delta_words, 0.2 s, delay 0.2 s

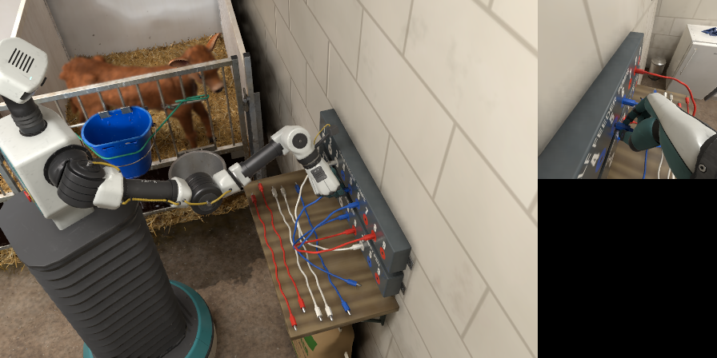R 158 1138 981, 49 83 27, 24 17 -95, 1, tips 16 36 124, 16 59 125, 7 45 63, -10 43 56, -22 42 51. Base. Camera 1350, -4 74 67, 100 5 0

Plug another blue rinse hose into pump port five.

R right 2 down 1 away 1 tipaway 0 open 4t500496500i500503500m500500500r500499500l500500500 B500500500
